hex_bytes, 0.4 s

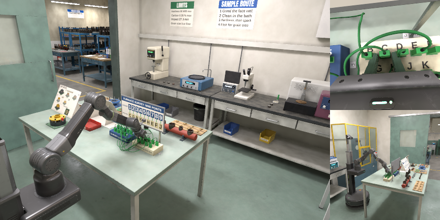R -140 872 1579, 35 82 46, 79 0 -61, 34. Base. Camera 948, 1 36 93, 100 -4 0

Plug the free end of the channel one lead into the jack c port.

80380066A800800800B12800800800
